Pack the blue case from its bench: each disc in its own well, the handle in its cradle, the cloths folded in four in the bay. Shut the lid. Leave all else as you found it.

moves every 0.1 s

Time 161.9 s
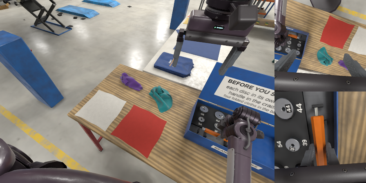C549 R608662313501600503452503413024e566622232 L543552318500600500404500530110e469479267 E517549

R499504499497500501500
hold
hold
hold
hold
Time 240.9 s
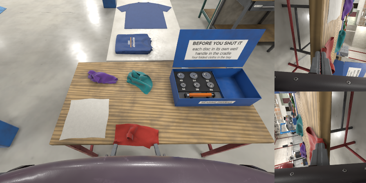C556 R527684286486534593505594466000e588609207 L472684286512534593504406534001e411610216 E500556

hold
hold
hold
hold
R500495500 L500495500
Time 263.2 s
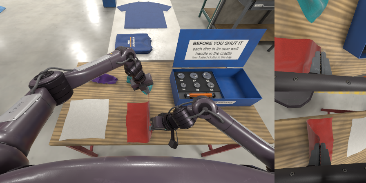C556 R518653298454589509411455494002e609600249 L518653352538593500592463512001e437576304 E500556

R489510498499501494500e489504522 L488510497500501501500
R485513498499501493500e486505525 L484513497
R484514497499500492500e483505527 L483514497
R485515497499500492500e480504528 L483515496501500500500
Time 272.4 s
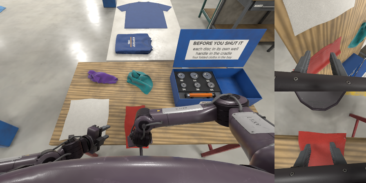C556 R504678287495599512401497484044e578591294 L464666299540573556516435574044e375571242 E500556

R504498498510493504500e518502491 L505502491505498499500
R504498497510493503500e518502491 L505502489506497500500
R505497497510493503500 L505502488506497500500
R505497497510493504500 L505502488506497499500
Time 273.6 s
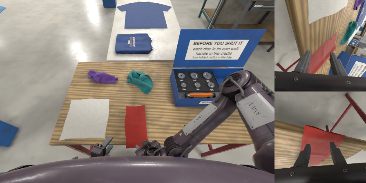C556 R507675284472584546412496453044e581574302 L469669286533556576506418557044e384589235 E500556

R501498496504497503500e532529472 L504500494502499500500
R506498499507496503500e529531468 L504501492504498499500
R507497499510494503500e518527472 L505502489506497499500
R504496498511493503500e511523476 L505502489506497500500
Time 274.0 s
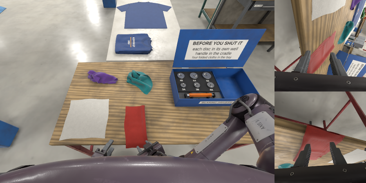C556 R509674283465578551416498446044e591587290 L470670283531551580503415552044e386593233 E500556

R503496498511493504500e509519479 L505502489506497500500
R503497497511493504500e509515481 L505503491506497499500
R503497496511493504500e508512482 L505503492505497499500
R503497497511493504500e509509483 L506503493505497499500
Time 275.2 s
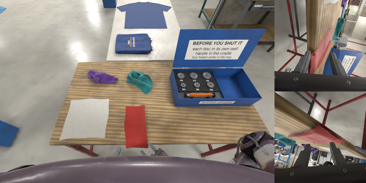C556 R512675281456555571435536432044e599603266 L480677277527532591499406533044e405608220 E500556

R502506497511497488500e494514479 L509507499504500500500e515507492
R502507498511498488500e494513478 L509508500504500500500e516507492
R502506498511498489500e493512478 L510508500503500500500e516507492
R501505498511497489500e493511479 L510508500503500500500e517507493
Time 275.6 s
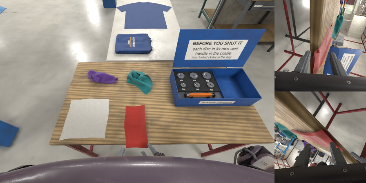C556 R513678280462549578446557438044e596608256 L484681278527527593499404528044e412611216 E500556

R502506498511497488500e492511479 L509508499503500500500e518506493
R503506498511498488500e491510479 L509508500503500500500e518506493
R502506498511498488500e491509480 L509507500503500500500e518505494
R501506498511497488500e491508479 L507506500503500500500e516505496
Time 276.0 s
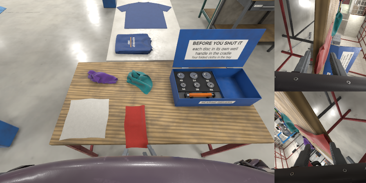C556 R514681280467542585462576448044e593613247 L488685278527522594499403523044e420614214 E500556

R501505498511497489500e491507477 L506505501503500501500
R501505498511498489500e491507477 L504503503
R502506498511498488500e490506477 L503502504
R501506498511497488500e489505478 L503502504
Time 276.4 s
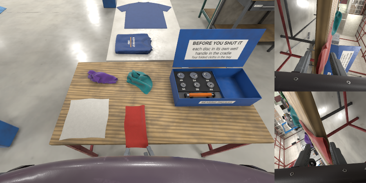C556 R515683279470532590478589461044e589615237 L490686279527520594500402521044e424615214 E500556

R501505498511497488500e488504480 L502502504
R500504499511498489500e487504482 L502502504
R500504500510498489500e487504484 L502501504
R500504500508498491500e489503488 L501501504
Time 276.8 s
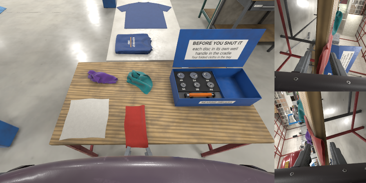C556 R515685279472523593496597475044e583617229 L491687281527520594500402521044e425616215 E500556

R500503502506498494500e491502492 L501501505
R498503506503499497500 L501501505
R497504509e495501498 L501501505
R497504511e497501498 L501501505
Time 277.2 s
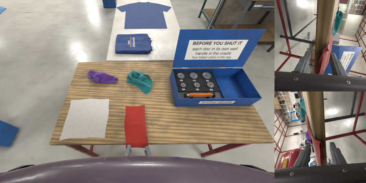C556 R514687282471520594500598479044e580618227 L491687284527520594500402521044e426616216 E500556

R497503511500500500500e498501500 L501500504
R498501508e499501501 L501500502
hold
hold
hold
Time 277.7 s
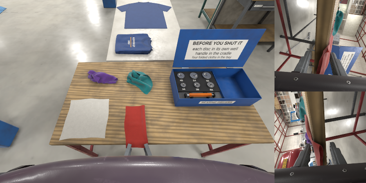C556 R513688285471520594500598479044e579618227 L492687285527520594500402521044e426616216 E500556

hold
hold
L499500501
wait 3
R499499500500500500492 L500499500500500500491
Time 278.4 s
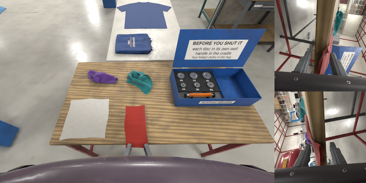C556 R513687285471520594500598479044e579618227 L492687285527520594500402521044e426616216 E500556

R499498501500500500483e502499496 L500498500500500500482
R500497501e503498495 L500497501
R501497500500500500474e503498496 L500497501501500500473
R500497500e503499496 L500497501
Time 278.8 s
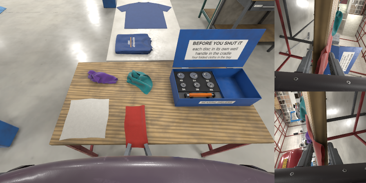C556 R513687285471520594500598479026e580618226 L492687285527520594500402521030e426616217 E500556

R500497501500500500483e503499495 L500497501500500500479
Re502498495 L499497500
R500497501500500500495 L500497500500500499495
R499497500e502499496 L500498501
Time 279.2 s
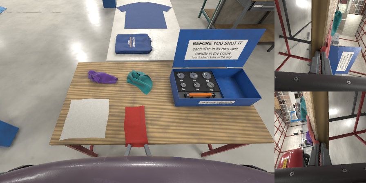C556 R513685286471520594500598479002e582617224 L491685286527520594500402521002e424616217 E500556

R500498501e502499495 L500498501500500500500
L500498501
hold
hold
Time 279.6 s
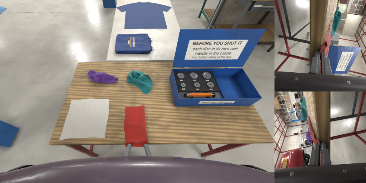C556 R513685286471520594500598479002e582616223 L491685286527520594500402521002e424616217 E500556

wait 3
R500500501
R500500502 L500500501
hold
hold
R500494501 L500494501
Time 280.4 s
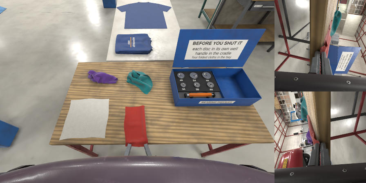C556 R513684286471520594500598479002e582616223 L492684286527520594500402521002e424616217 E500556

R500488501e509496496 L500488501
R500485500e510494492 L500485500
R500483499e511494494 L500483499
R499483499e510495496 L500484499
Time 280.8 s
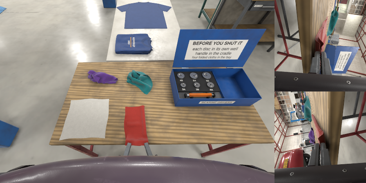C556 R513678286471520594500598479002e587614221 L492678286527520594500402521002e419614217 E500556

R499486499e508496496 L500486499
R500492499 L500492499
L500497500
hold
hold
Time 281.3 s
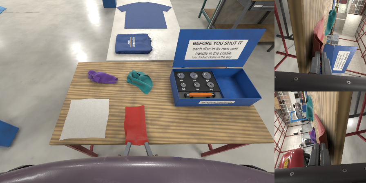C556 R513675286471520594500598479002e589613220 L492675286527520594500402521002e417613217 E500556

hold
R500493505 L500494504
R500486511499500500500 L500486510499500500500
R500480516497500500500 L500479516497500500500
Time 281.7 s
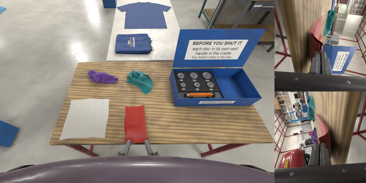C556 R513671290471521593500597478002e591612221 L491671289527521594500402522002e415613218 E500556

R499475519497500500500 L500475520497500500500
R500472521497500500500 L500473521497500500500
R500472521497500500500 L500472520497500500500
R500472520498500500500 L499472520498500500500
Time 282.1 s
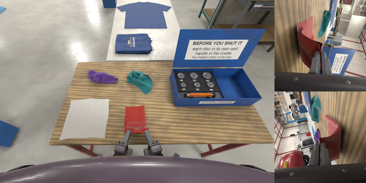C556 R513659299472526592500596473002e598609225 L491659298526526593500404527002e408610222 E500556

R500472520498500500500 L500472520498500500500
R499472520497500500500 L500472521497500499500
R499472522497500500500 L500472522497500499500
R500471523498500500500 L499471523498500500500
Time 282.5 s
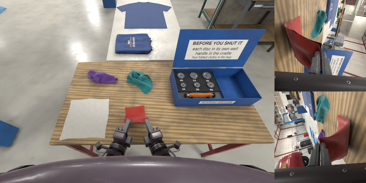C556 R513646308472530591500595469002e602607229 L491646308527530592499405531002e404608226 E500556

R500469525498500500500e507496516 L499470525498500500500e494498516
R500469526498500500500 L500469526498500500500
R500469527498500500500 L500468527498500500500
R500469526498500500500 L500468526498500500500
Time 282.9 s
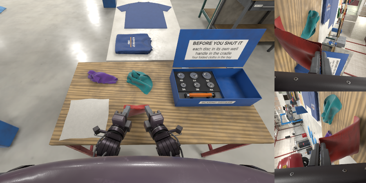C556 R513633320472533590500594466002e604606236 L491633320526533591499406534002e402608232 E500556

R500468526498500500500 L500468526498501500500
R499467525498500500500 L499468526498500500500
R499466524498500500500 L499467525498500500500
R500466523 L500465523
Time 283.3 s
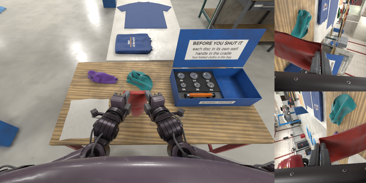C556 R513618332472536589501593463002e604606243 L491618332527536589500407537002e403608240 E500556

R500465522 L500464521
R499463520e499496523 L500463520
R499462518e499495523 L500462519
R500463518e498497519 L500463518
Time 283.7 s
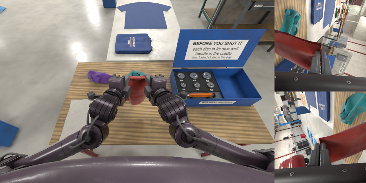C556 R513602341472536589501593463002e603605252 L491602341527536589500407537002e405609249 E500556

R500466517 L500465516
R499472512 L499472513
R499480507 L500480508
R499489503 L500489502
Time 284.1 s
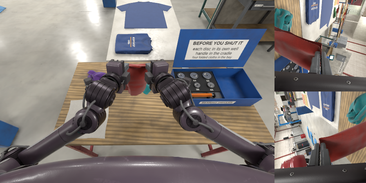C556 R513592347472536589501593463002e600605257 L491592347527536589500407537002e408609255 E500556

hold
hold
R500500498
L501500499
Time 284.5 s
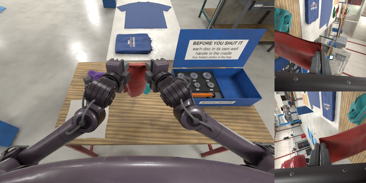C556 R513591347472536589500593463002e600605257 L491591347527536589500407537002e408609255 E500556

hold
R499499497 L501499498
L502499497
hold
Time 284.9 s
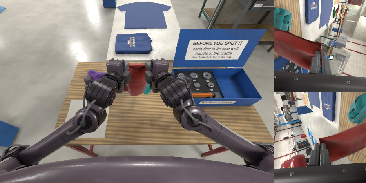C556 R513591347472536589501593463002e600605257 L491591347527536589500407537002e408609255 E500556

hold
hold
hold
hold
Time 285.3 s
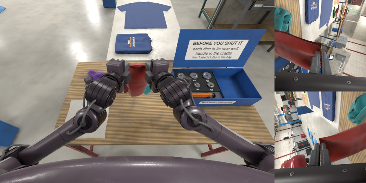C556 R513591347472536589501593463002e600605257 L491591347527536589500407537002e408609256 E500556

hold
hold
hold
hold
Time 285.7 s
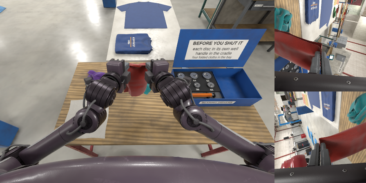C556 R513591347472536589500593463002e600605257 L491591347527536589500407537002e408609256 E500556

hold
hold
hold
hold
B500498500
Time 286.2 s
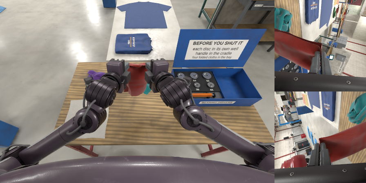C556 R513591347472536589500593463002e600605257 L491591347527536589500407537002e408609256 E500556

B501494499
B502487498
B503480497
B504473496
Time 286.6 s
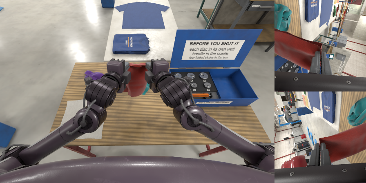C556 R513591347472536589501593463002e600605257 L492591347527536589500407537002e408609255 E500556

B505467494
B506462494
B507458493
B507453492
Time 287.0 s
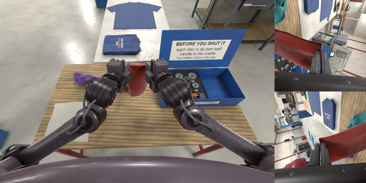C556 R513591347472536589501593463002e598605257 L491591347527536589500407537002e406609255 E500556

B507448492
B508444491
B509442490
R502500498 B509439490
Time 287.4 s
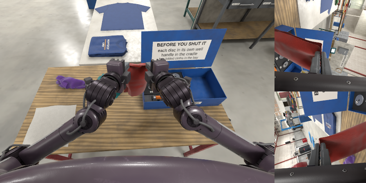C556 R513591347472536589500593463002e597605257 L491591347527536589500407537002e405609255 E500556

B509437490
B509436490
B510436490
B510436490
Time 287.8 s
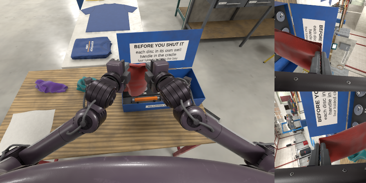C556 R513591347472536589500593463002e596605257 L491591347527536589500407537002e405609255 E500556

B509437490
B509438490
B509441490
B508444491
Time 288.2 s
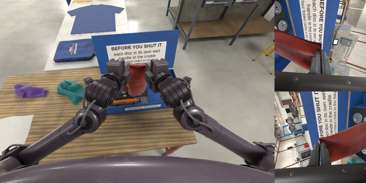C556 R513591346472536589500593463002e596605257 L491591347527536589500407537002e404609255 E500556

B508447491
B507451492
B506457493
B506462494
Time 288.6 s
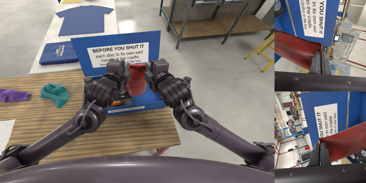C556 R512591346472536589500593463002e597605257 L491591346527536589500407537002e405609255 E500556

R496499498500500500500 B506466495
B504472496
B503479496
R498499497 B502485497
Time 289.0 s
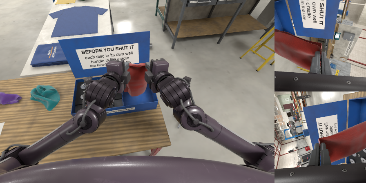C556 R512591346471536589500593463002e598605257 L491591346527536589500407537002e406609255 E500556

B501491499
hold
hold
hold
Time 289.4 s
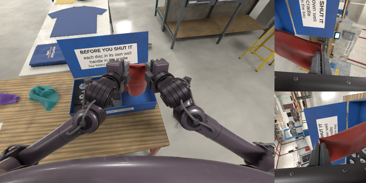C556 R513591346472536589500593463002e600605257 L491591347527536589500407537002e408609256 E500556

hold
hold
hold
hold
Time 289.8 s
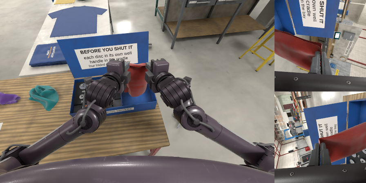C556 R513591346472536589500593463002e600605257 L491591347527536589500407537002e408609256 E500556

hold
hold
hold
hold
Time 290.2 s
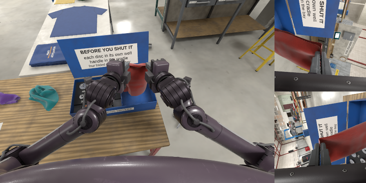C556 R513591346472536589500593463002e600605257 L491591347527536589500407537002e408609256 E500556

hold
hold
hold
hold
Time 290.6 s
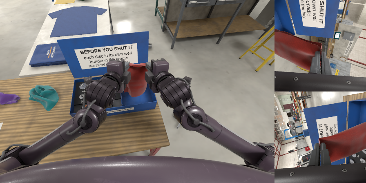C556 R513591346472536589500593463002e600605257 L491591347527536589500407537002e408609256 E500556

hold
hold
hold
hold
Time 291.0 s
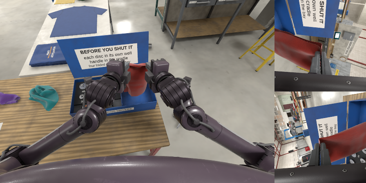C556 R513591346472536589500593463002e600605257 L491591347527536589500407537002e408609256 E500556

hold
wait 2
R499502501500497500500 L502503499500497500500
R499508504499495500500 L502509499499494500500
R501516506498492500500 L501515500498492500500
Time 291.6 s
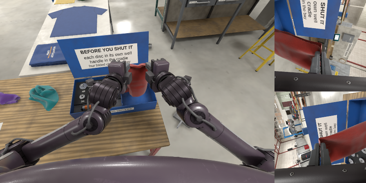C556 R513593348468537588502593462002e599608252 L492593347523536590498407538002e409607262 E500556

R501520506497490500500 L501519500497490500500
R502524504495492499500e492507489 L501522500496492500500e518499521
R501524503495495499500 L501524500494495500500e508501505
R499524501494498499500 L499524500494498499500e500504493
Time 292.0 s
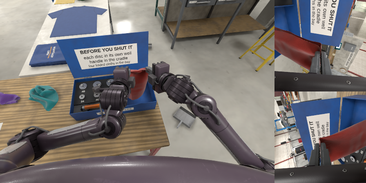C556 R513603350459542581507590457002e595611246 L492603347513542590493410543002e414607269 E500556

R498524500494499499500 L499524499494499499500e496506486
R498524500494500499500 L499524499494500499500
R499524501494500499500 L500524499494500498500
R499524503494500499500 L500523502494500499500
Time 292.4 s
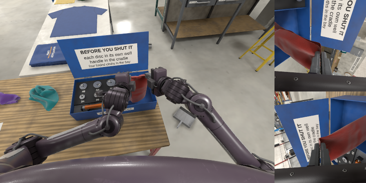C556 R513614351459550577509585449002e594612246 L492614348513550586491414551002e414609262 E500556

R499522506494500499500 L499521505494501499500
R498520510494500499500 L498519509494501499500
R497516513495500499500 L498517512495500499500
R497514514496500499500 L498514514496500499500
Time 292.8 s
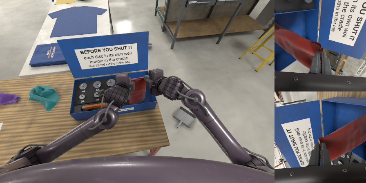C556 R512623356460557572510581442002e590613250 L491623353514557581490419558002e417613255 E500556

R497513515496500499500 L497513515496500499500
R497512515496500499500 L497512515496500499500
R497512515496500499500 L497512515497500499500
R497513515496500499500 L497512515497500499500
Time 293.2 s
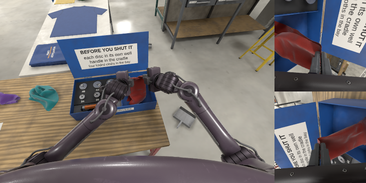C556 R511629363461562568511577437002e585613257 L490629360515561578489423563002e424617252 E500556

R497512515497500500500 L497512515496500499500
R498512516497500500500 L497512515496500499500
R498512516496500499500 L498513515496500499500
R497512515496500499500 L497513515496500499500
